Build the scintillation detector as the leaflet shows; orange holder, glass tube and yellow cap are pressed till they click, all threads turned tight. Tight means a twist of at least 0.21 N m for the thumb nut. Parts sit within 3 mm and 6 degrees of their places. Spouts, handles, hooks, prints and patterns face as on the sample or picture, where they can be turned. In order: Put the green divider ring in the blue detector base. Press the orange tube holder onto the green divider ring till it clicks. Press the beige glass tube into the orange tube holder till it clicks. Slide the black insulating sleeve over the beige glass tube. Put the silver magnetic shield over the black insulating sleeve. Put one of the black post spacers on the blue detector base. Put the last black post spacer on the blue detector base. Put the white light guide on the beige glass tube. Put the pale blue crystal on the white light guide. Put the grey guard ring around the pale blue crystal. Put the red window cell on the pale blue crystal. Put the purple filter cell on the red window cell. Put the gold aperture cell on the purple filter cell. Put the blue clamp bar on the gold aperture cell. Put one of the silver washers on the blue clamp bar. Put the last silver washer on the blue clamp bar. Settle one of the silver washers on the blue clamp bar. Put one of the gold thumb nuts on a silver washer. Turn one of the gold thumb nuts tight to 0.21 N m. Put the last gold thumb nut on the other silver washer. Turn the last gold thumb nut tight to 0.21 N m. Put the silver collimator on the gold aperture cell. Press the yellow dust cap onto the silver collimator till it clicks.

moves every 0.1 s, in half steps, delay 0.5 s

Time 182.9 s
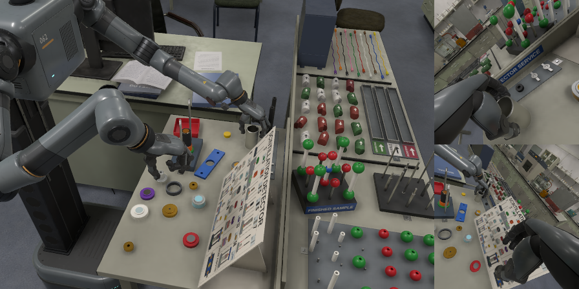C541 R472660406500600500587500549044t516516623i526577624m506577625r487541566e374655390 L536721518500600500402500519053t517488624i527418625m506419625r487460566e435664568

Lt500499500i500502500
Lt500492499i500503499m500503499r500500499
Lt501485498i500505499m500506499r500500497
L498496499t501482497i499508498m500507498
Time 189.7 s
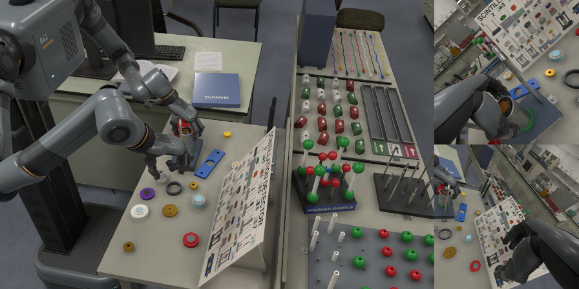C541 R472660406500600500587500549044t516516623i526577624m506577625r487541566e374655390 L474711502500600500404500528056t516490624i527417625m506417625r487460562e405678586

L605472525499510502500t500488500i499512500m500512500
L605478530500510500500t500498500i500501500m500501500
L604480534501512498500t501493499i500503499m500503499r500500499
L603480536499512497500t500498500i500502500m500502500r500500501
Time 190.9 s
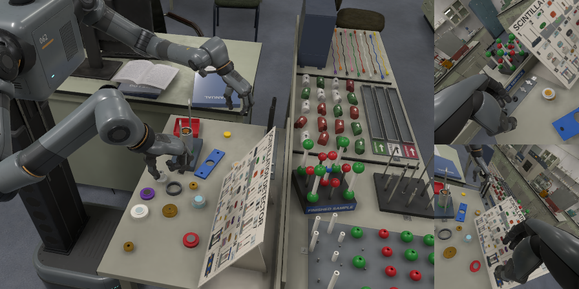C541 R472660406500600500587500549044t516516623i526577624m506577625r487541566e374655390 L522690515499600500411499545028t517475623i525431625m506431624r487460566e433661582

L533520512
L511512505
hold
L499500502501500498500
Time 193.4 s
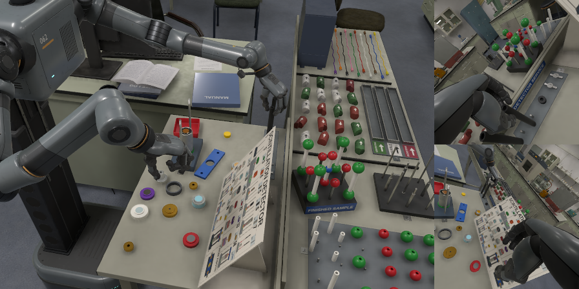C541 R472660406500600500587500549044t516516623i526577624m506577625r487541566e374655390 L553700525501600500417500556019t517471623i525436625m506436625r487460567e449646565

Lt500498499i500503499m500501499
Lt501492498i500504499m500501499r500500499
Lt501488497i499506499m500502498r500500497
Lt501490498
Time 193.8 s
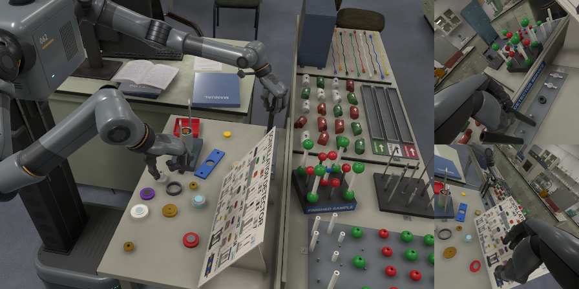C541 R472660406500600500587500549044t516516623i526577624m506577625r487541566e374655390 L553700525501600500417500556010t517468624i525441625m506443625r487460567e449646565

L500494500r500500497
L500474500r500500497
L497450498r500500497
L482428491500502500500r500500497
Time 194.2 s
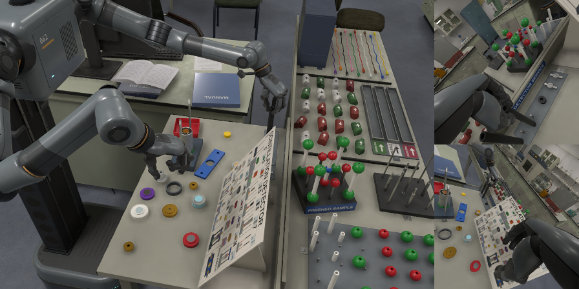C541 R472660406500600500587500549044t516516623i526577624m506577625r487541566e374655390 L553700525501600500417500556009t517469623i524442625m506445624r487460567e449646565

L463418483500504500500e490500548
L441422474500504500500t501491497i499507497m500504498r500500497
L425434466500506500500t501490497
L418440461499506502500t501489496i499508497m500505498r500499498
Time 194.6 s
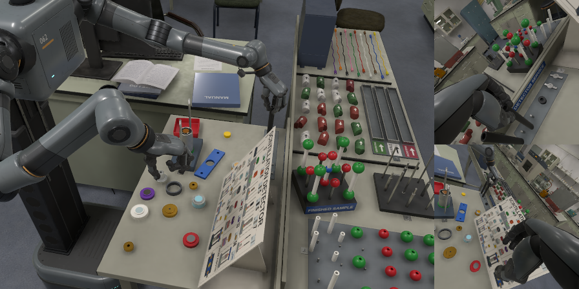C541 R472660406500600500587500549044t516516623i526577624m506577625r487541566e374655390 L553698525501600500417500556007t517467624i524442625m506445624r487460563e449646565

L416444460499506502500
L415446459499506502500m500504498r500499499
L415446459502506501500
L413448458501506503500
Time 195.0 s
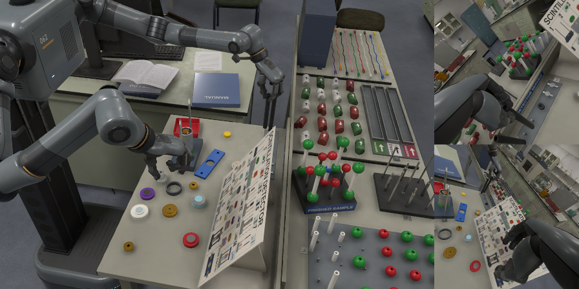C541 R472660406500600500587500549044t516516623i526577624m506577625r487541566e374655390 L546682522501600501418501557007t517467624i524442625m506445624r487460560e447646574

L413450458499508502500r500499499
L413450458499508502500
L413448458502506501500
L411450457502506501500
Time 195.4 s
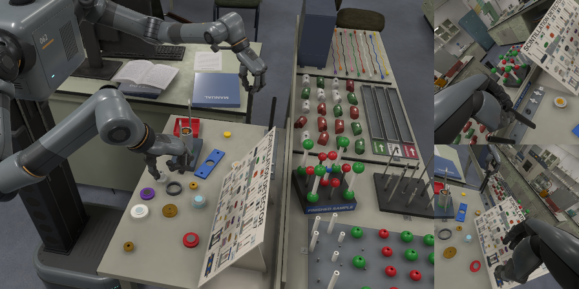C541 R472660406500600500587500549044t516516623i526577624m506577625r487541566e375655390 L528669514502600500421501561006t517466623i524442625m506445624r487459558e442650582

L411450457499506502500
L411452457499508502500
L410454456502508501500
L410460456502506501500
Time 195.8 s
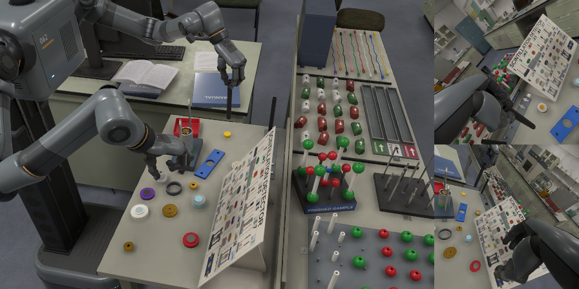C541 R472660406500600500587500549044t516516623i526577624m506577625r487541566e375655390 L510658505502600500424501565006t517466623i524442625m506445624r487458557e440651584

L417470458499506502500
L439494470
L461512482502504501500
L481512493
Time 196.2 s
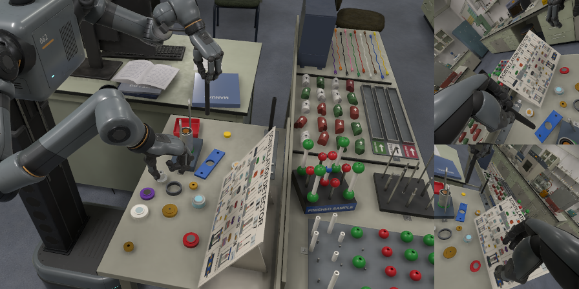C541 R472660406500600500587500549044t516516623i526577624m506577625r487541566e375655390 L491648496502600500426502568006t517466623i524442625m506445624r487458556e441651581

hold
L500500500499500502500
hold
L500500500497500501500
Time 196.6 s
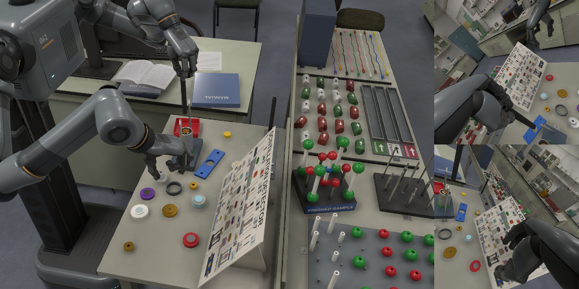C541 R472660405500600500587500549044t516516623i526577624m506577625r487541566e374655390 L474642488502600500429501571006t517466623i524442625m506445624r487458556e443651576

L499506502493500500500
L499510502490500501500
L499510502493500500500
L499510502
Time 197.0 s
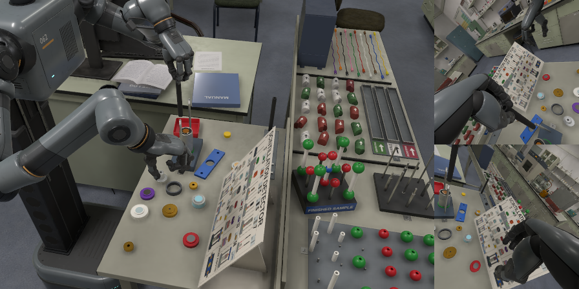C541 R472660406500600500587500549044t516516623i526577624m506577625r487541566e374655390 L471644488502600501430500571006t517466623i524442625m506445624r487458556e443651576

L498512499
L498512499
L500510500
hold
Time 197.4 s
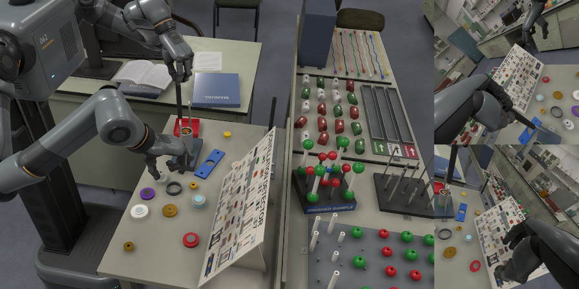C541 R472660406500600500587500549044t516516623i526577624m506577625r487541566e374655390 L471645487501600496430503571006t517466623i524442625m506445624r487458556e441654577

Lt500489497r500499500
hold
hold
L500514500
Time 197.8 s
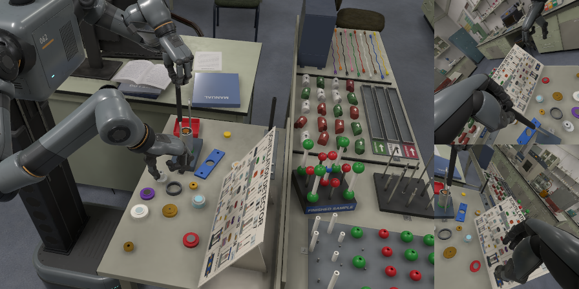C541 R472660406500600500587500549044t516516623i526577624m506577625r487541566e374655390 L471647487501600495430504571006t517466623i524442625m506445624r487458556e440655578

L500530500
L499544502
L499554502
L500560500
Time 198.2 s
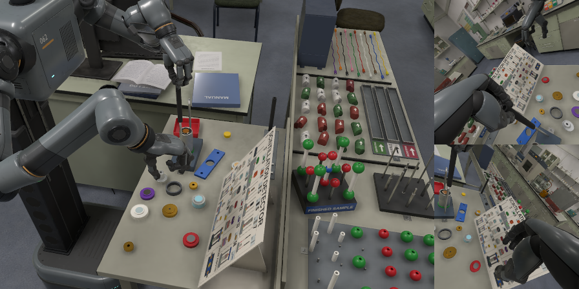C541 R472660406500600500587500549044t516516623i526577624m506577625r487541566e374655390 L471648487501600495430504571006t516467623i524443625m506445624r486457556e439655578

L500562500
L499564502
L499562502
L500562500
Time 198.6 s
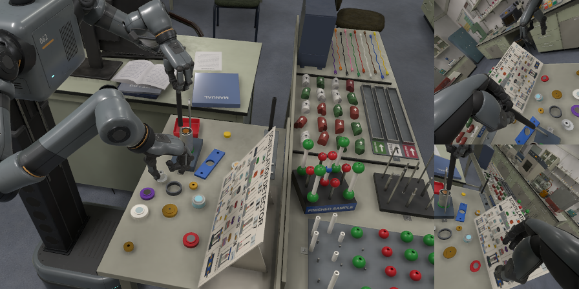C541 R472660406500600500587500549044t516516623i526577624m506577625r487541566e374655390 L471654487501600495430504571006t516467623i524443625m506445624r486457556e437658580

L498562499
L500562500
L499560502
L499560502
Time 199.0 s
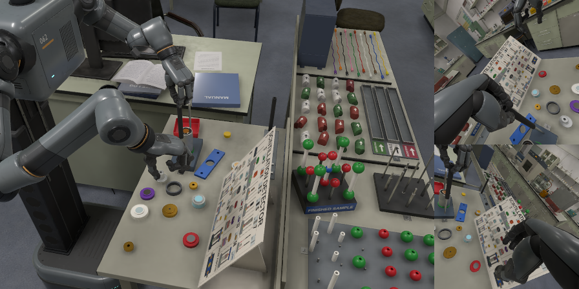C541 R472660406500600500587500549044t516516623i526577624m506577625r487541566e374655390 L471667487501600495430504571006t516467623i524443625m506445624r486457556e431662584

L500556500
L500546500
L499532502
L499518502
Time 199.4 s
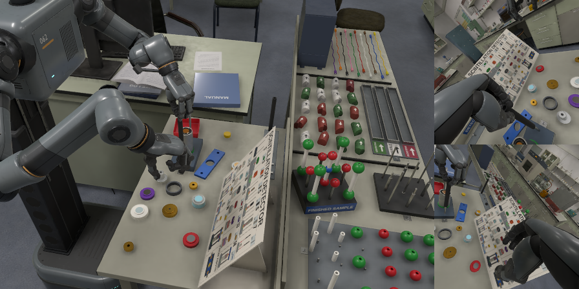C541 R472660406500600500587500549044t516516623i526577624m506577625r487541566e374655390 L471680487501600495430504571006t516467623i524443625m506445624r486457556e425666587

hold
hold
hold
Lt501492498i500506498m500503499
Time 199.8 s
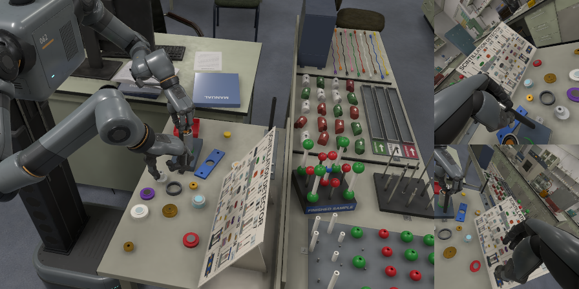C541 R472660406500600500587500549044t516516623i526577624m506577625r487541566e374655390 L471692487501600495430504571006t516466623i524443625m506445624r486457556e421669588

Lt500497500i500502500m500501500
Lt500501500i500499500m500499500
Lt500501500i500499500m500499500
Lt500502500i500498500m500498500
Lt500502500i500498500m500497500
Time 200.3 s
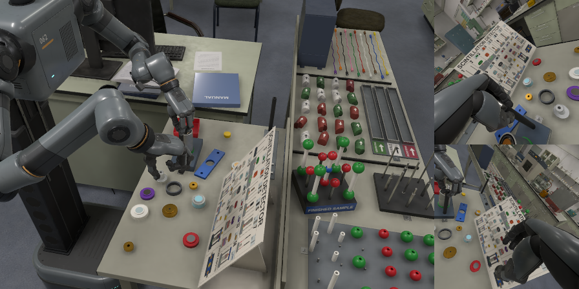C541 R472660406500600500587500549044t516516623i526577624m506577625r487541566e374655390 L471694487501600495430505571008t516467624i524442625m506445624r486457556e420669588

Lt500506500i501493500m500492500r500501502
Li501492499m500490500r500501505
Lt501503500i501494499r500501505
Li500498500m500496500r500501505
L500496500r500501505
L500474500r500501504
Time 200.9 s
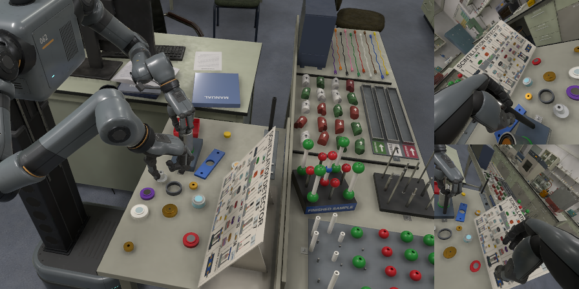C541 R472660406500600500587500549044t516516623i526577624m506577625r487541566e374655390 L471694487501600495430504571013t516469624i525439625m506442624r486457556e420669588

L502450501r500501503
L509424504501498498500
L521414511500496500500t500503500i500498500m500498500e538472496
L551436531500492500500
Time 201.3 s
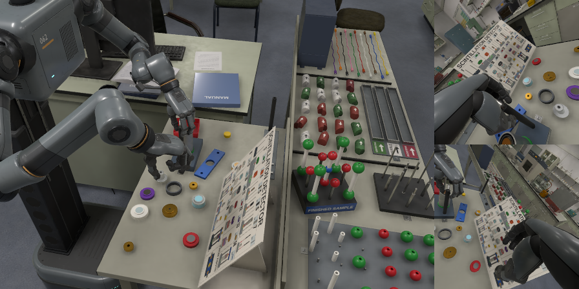C541 R472660406500600500587500549044t516516623i526577624m506577625r487541566e374655390 L471694487501600495430504571024t517473623i525432625m506433624r487459562e419669588

L580470549502486501500
L592494560502484501500
L596504562502484501500
L594508561503484499500
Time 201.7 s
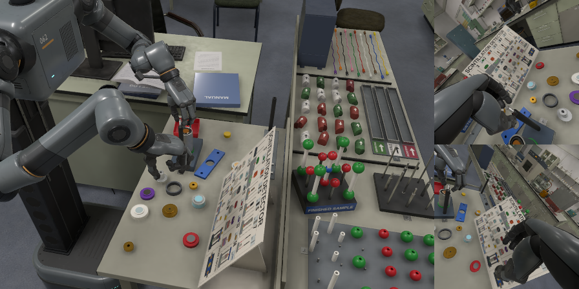C541 R472660406500600500587500549044t516516623i526577624m506577625r487541566e374655390 L472682488502600495429505570024t517473623i525433625m506433624r487460566e423667587

L593510558501484498500
L593512558501484498500
L595514559500484500500
L595512559500484500500
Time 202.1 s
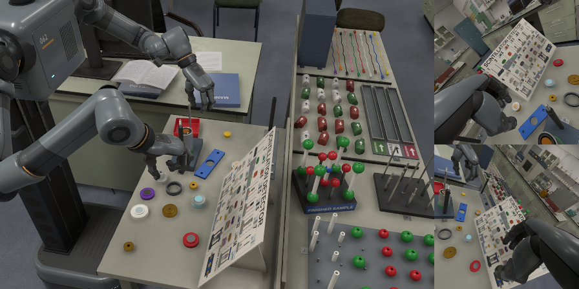C541 R472660406500600500587500549044t516516623i526577624m506577625r487541566e374655390 L489676498501600496423503563029t517476624i526431625m506431624r487460566e428662589

L592514560503484499500
L592514560503484499500
L593516558501484498500
L593516558501484498500
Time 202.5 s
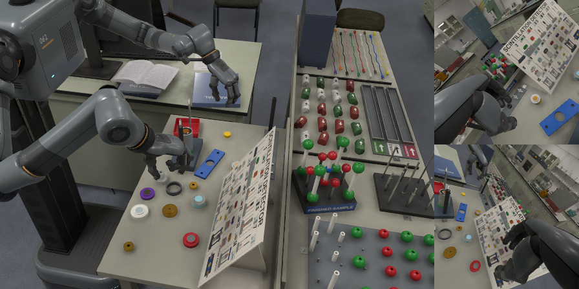C541 R472660406500600500587500549044t516516623i526577624m506577625r487541566e374655390 L510679511501600498416502554029t517476624i526431625m506431624r487460566e431658590

L592520557503484499500
L588524555503484499500
L583530552501486498500
L565532540501488498500
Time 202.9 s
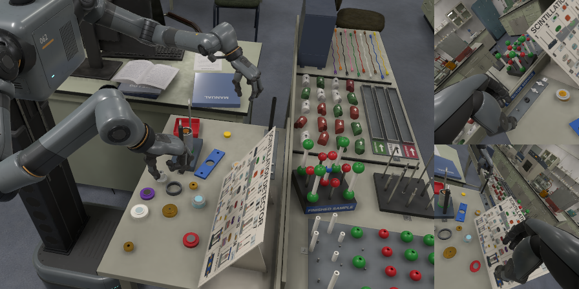C541 R472660406500600500587500549044t516516623i526577624m506577625r487541566e374655390 L530682524500600499410501544029t517476624i526431625m506431624r487460566e436654588

L542532527501492498500
L520520513
hold
hold
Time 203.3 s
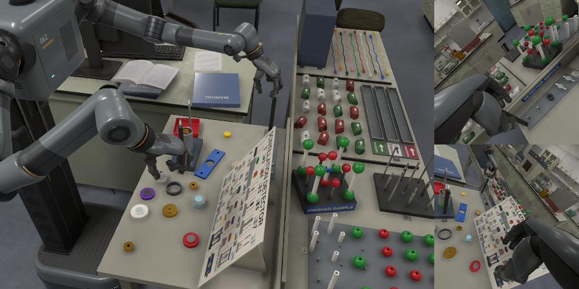C541 R472660406500600500587500549044t516516623i526577624m506577625r487541566e374655390 L550687536500600499406500533029t517476624i526431625m506431624r487460566e444648580

hold
L498508499502500501500
L498516499
L499522497
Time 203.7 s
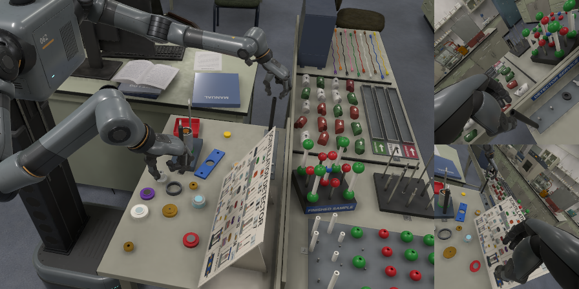C541 R472660406500600500587500549044t516516623i526577624m506577625r487541566e374655390 L558692541500600500404500529029t517476624i526431625m506431624r487460566e448644572

L500528500
L500528500
L499524502
L499514502
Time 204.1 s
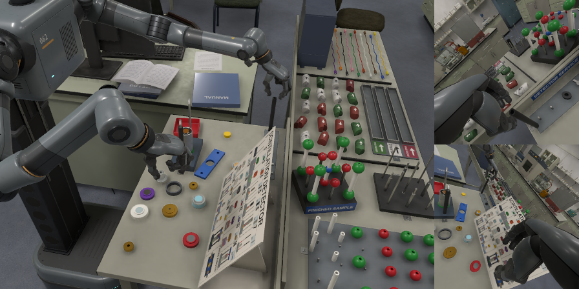C541 R472660406500600500587500549044t516516623i526577624m506577625r487541566e374655390 L558693540500600500404500529029t517476624i526431625m506431624r487460566e448644572

hold
hold
Lt500497500i500504500m500502500
Lt500494500i499506500m500504500
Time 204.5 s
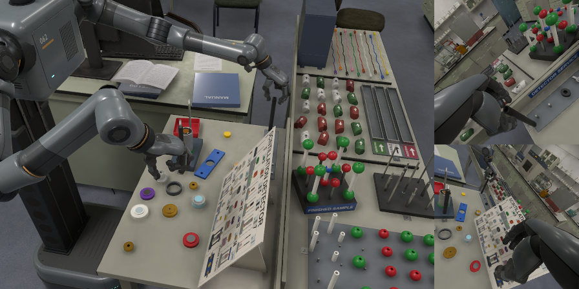C541 R472660406500600500587500549044t516516623i526577624m506577625r487541566e374655390 L558699540500600500404500529029t517476624i526431625m506431624r487460566e448645570

Li499506500m500504500
Lt500495500i499506499m500504500
Lt500496500i499506499m500504500
Lt500496500i499506500m500504500
Lt500496500m500504500
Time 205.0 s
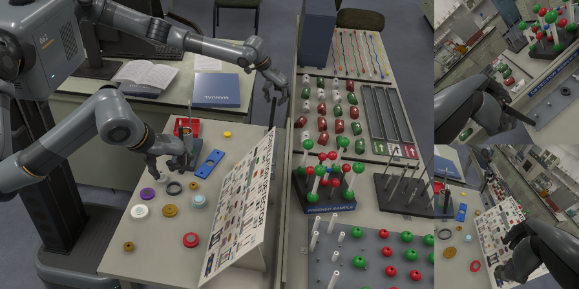C541 R472660406500600500587500549044t516516623i526577624m506577625r487541566e374655390 L558700540500600500404500529027t517475624i525433625m506432624r487460566e448646570

Lt500501500i500499500m500505500
Lm500505500
Lm500505500
Lm500505500
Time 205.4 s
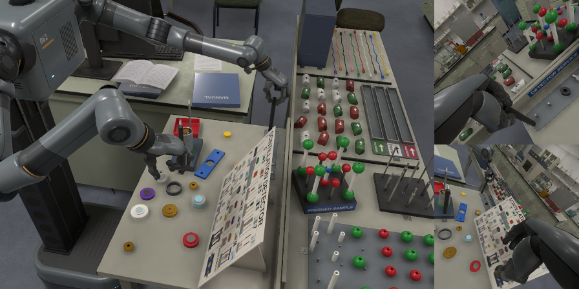C541 R472660406500600500587500549044t516516623i526577624m506577625r487541566e374655390 L558700540500600500404500529014t517469624i525440624m506437624r487460566e448646570

Lm500505500
Lt500498500i500501500m500500499
Lt500493499i500503500m500501499r500500499
L500496500i500503499r500500497
